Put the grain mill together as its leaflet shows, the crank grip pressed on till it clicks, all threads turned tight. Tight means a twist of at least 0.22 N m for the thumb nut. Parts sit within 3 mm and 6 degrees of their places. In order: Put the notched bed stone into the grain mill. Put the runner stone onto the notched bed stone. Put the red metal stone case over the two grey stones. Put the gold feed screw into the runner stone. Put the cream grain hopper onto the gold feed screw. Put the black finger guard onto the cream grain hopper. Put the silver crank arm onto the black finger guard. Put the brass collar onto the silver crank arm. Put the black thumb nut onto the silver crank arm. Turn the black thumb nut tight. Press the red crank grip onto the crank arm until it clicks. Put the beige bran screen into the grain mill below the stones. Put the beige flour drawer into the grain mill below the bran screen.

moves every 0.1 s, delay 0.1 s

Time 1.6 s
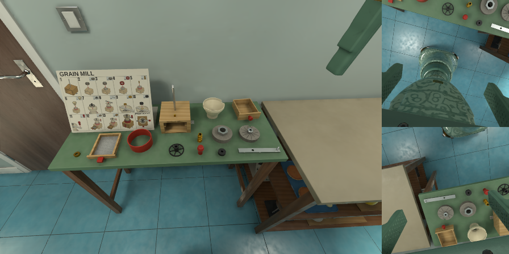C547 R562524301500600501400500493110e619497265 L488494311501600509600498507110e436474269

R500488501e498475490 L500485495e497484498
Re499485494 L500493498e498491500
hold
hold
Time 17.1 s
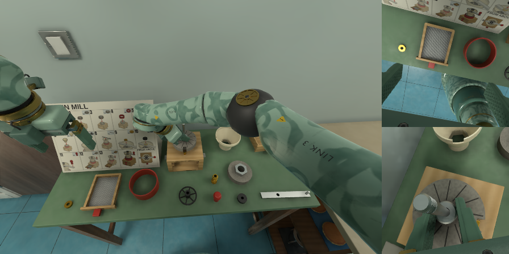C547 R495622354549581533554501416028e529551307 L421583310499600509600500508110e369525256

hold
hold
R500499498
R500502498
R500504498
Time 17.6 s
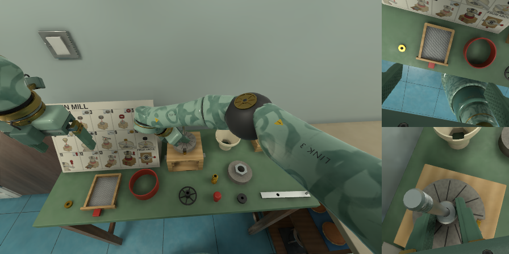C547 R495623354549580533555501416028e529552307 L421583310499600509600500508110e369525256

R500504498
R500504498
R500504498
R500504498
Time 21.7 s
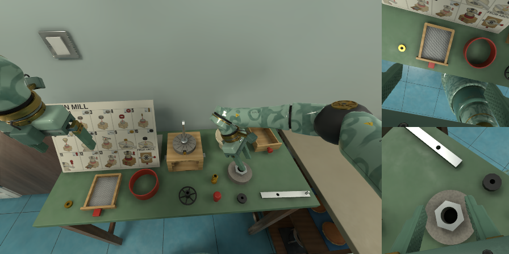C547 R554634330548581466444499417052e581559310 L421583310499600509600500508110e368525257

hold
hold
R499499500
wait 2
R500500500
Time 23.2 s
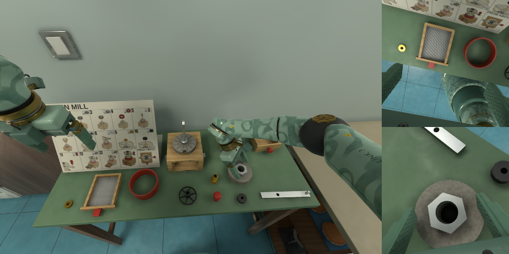C547 R555648330550581468446500416080e576567308 L421583310499600509600500508110e368525256

R500502500
hold
hold
R500499500500500500460
R500499500500500500460
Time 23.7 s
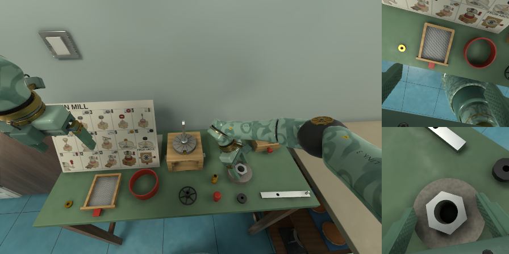C547 R555649330549581468446500416080e576569307 L421583310499600509600500508110e368525257

R500499500500500500460
R500500499500500500460
R500500500500500500490
R500500500500500500490
R500500500500500500490
hold
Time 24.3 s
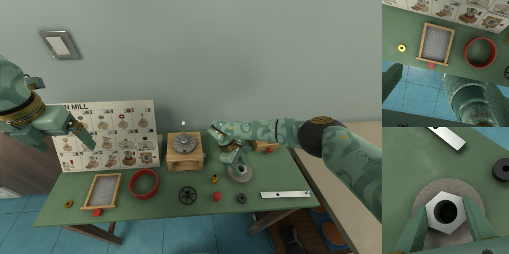C547 R555649331550581468446500416046e575569308 L421583310499600509600500508110e368525257

R500495500
R500482500
R496466502500498500500
R486452506500492500500
R477444509500487500500
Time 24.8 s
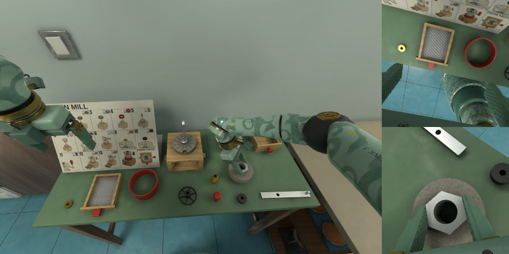C547 R554642331550581469447500415046e577564308 L421583310499600509600500508110e368525256

R472441511500484500500
R471443512500484499500
R470444512500483499500
R469443513500483500500
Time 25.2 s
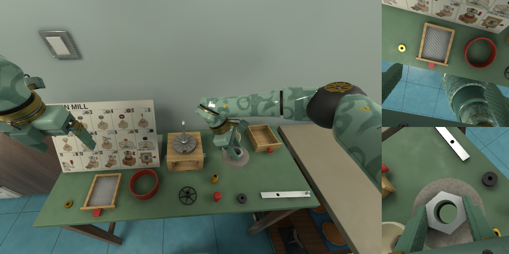C547 R544620335555581480466500406046e572548313 L421583310499600509600500508110e369525256

R469443512500483500500
R469444512500483500500
R468446513500482500500
R465451514500481500500
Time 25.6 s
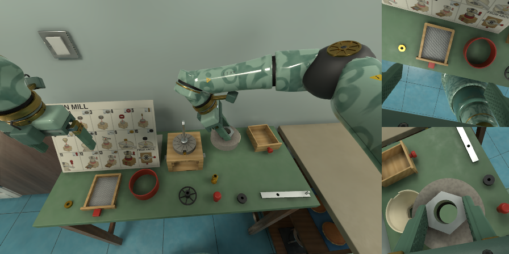C547 R531597340558581494490500400046e561530314 L421583310499600509600500508110e368525256

R460460516501478500500
R455473517501475500500
R452490518500474500500
R451505518500473500500
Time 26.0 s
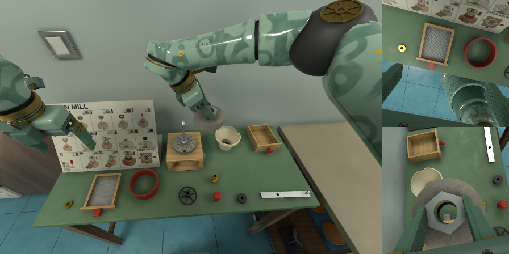C547 R514580346557581512522500402046e547519311 L421583310499600509600500508110e369525257

R456519516501475500500
R465529512501481501500
R481538506500490501500
R494544501
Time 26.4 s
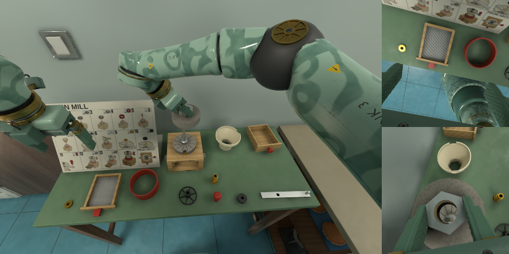C547 R496587353550581531553499415046e534526309 L421583310499600509600500508110e369525256

R501547499501499500500e499535502
R501545498
R501538498
R500527498
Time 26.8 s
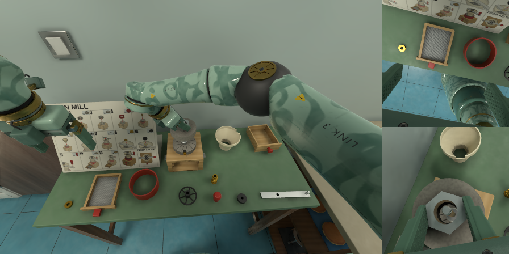C547 R495606354549581533556500417046e531540309 L421583310499600509600500508110e368525256

R501514498
hold
hold
hold
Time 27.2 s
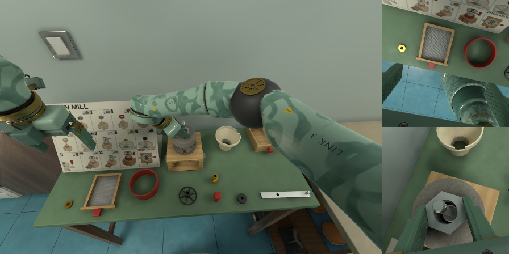C547 R495614354549581533556500417046e531545308 L421583310499600509600500508110e369525256

hold
hold
hold
R501498499
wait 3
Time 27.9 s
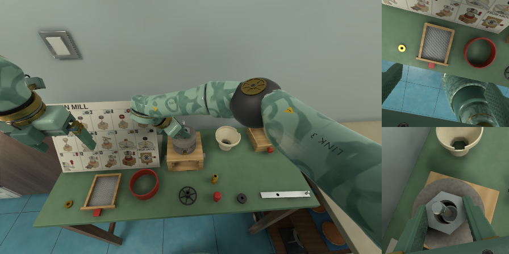C547 R495614354549581533556500417046e531545309 L421583310499600509600500508110e369525256

hold
R500500498500501500500
R500502498
R500503498500501499500
R500502499
R499503498500501500500
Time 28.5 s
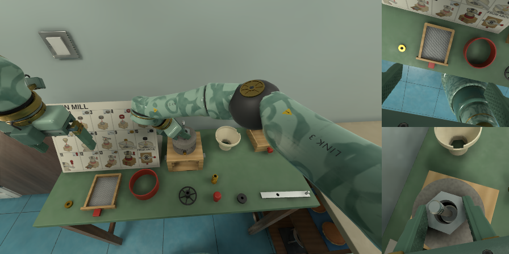C547 R495615354550581532555499416046e530546308 L421583310499600509600500508110e368525256

R499503499
R500503499
R500503499
R500503499
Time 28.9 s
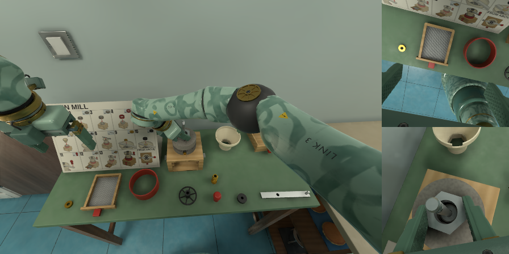C547 R495617354550581531554499416046e529548308 L421583310499600509600500508110e369525256

R500503499
R500503499
R500503499
R500503499
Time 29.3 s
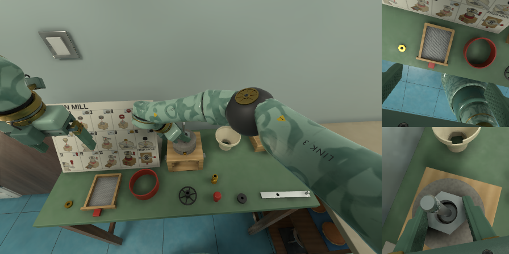C547 R495620354550581531554499416046e529549307 L421583310499600509600500508110e369525256

R500502498
R500502498
hold
R500498499500500500500
hold
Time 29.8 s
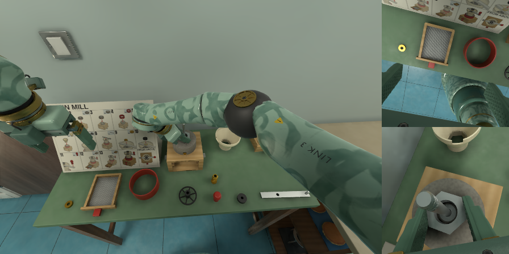C547 R495621354550580532554500416046e528550307 L421583310499600509600500508110e368525257

hold
hold
hold
hold
R500500499499500501524 L503507500497495500500
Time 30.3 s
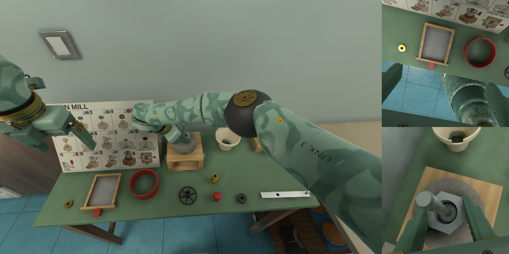C547 R495621354550580532554500416046e529550307 L421583310499600509600500508110e369525256

R499498499 L506517501494489499500
R493488495 L511527502491482498500
R487475491 L514534503488477497500
R486458490 L515537503487475495500
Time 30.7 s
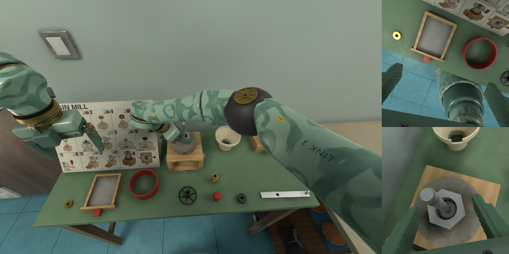C547 R493617352549581532554500416070e528549307 L424592311501600499596500527110e371527262

R490446492 L516539503487474494500
R506440494499500502500 L518539504488474492500
R523443495497500504500 L519538505489474491500
R543458495494501507500 L519538505489474490500
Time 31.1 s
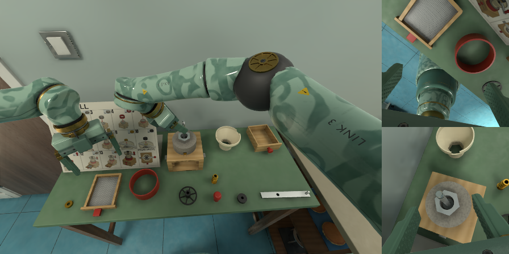C547 R492596349547582532555501416070e530534309 L431608313513597482580500560110e376535272

R556475493492501510500 L520538506490473489500
R564489491492501511500 L520538507492473488500
R565497490492501512500 L519538508493473487500
R565502489491501512500 L518536508494474487500
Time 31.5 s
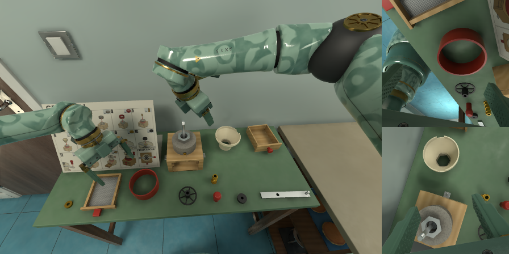C547 R515586346535591523555500416070e559524313 L439625315536591478552501586110e378547274

R565506490491501512500 L516533508496476487500
R563513490492500511500 L513526507498481490500
R561521490492500511500 L509518505499487493500
R557530490492501510500 L504508503500493496500
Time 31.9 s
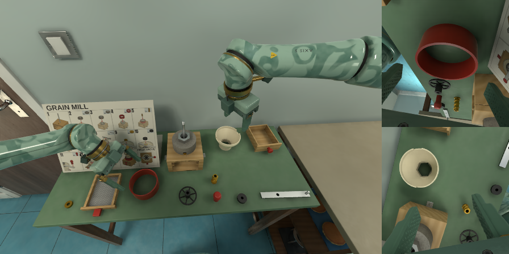C547 R541590342518597513555501416070e593528307 L445637318555582486523501597110e379559272

R554538491493501510500 L501502501
R547543491494501509500
R541544492495500508500
R531535494496500505500
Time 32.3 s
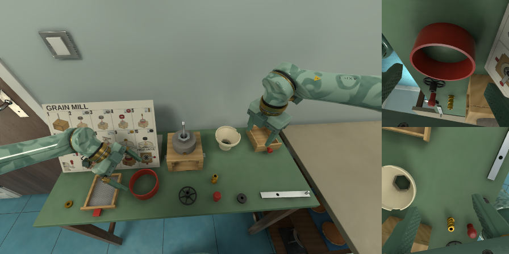C547 R562607339504600503554500416070e614539294 L445639319558581488519501598110e379562272

R522524496497500503500
R511512498499500502500
hold
hold
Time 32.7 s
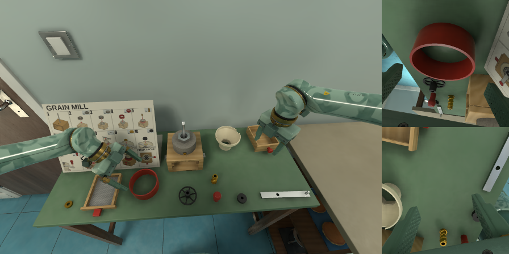C547 R570616338499600499555500416070e620544288 L445639319558581488520500598110e379561272

R500499500
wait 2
L500513498
L499527496e506510502
L499535496
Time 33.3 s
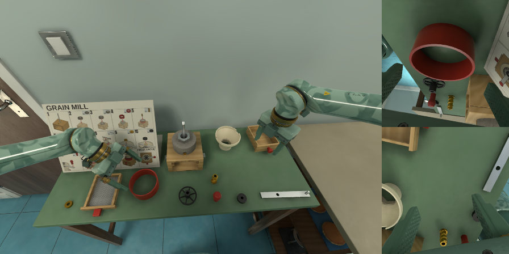C547 R570616338499600500555500416070e620544288 L445641319558581488520500598110e379562272

L501533497501500500500
L508523497
L513512497
L514504497
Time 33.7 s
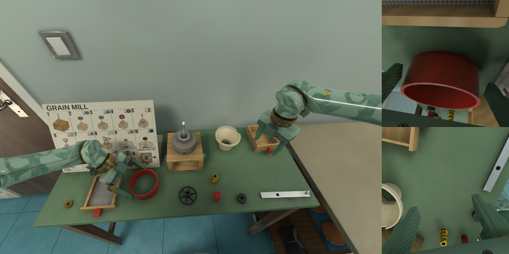C547 R570616338499600499555500416070e620544288 L446654317558581488520500598110e383569273

L513502496
L508500498
L503500499
hold
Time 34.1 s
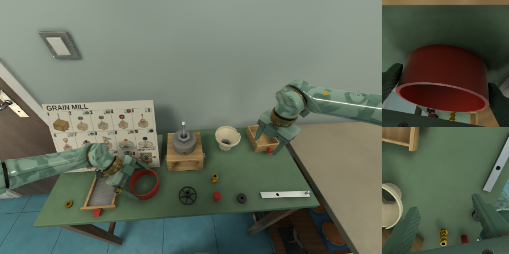C547 R570616338499600499555500416070e620544288 L451655316558581489520500598110e385570274

hold
L500499500500500500460
L500499500500500500460
L500499499500500500460
hold
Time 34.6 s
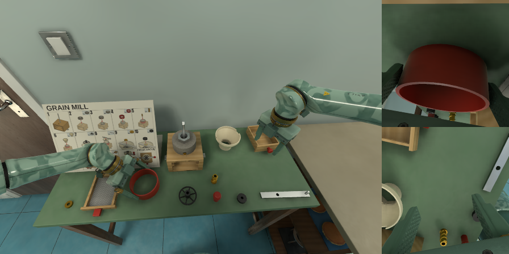C547 R570616338499600499555500416070e620544288 L451655317558581489520500598109e385570274

L500492500
L501480500
L504464504500499500500
L511451509500496500500
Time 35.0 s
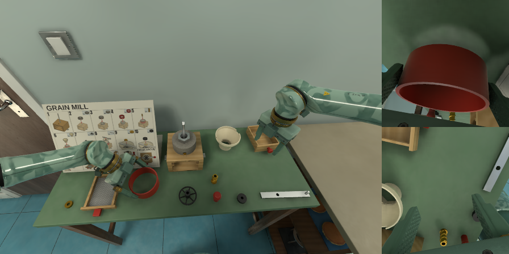C547 R570616338499600499555500416070e620544288 L452650317558581489519500598109e384568274

L517443514500494500500
L520441517500493500500
L522442518499493500500
L523442519499492499500e504476513
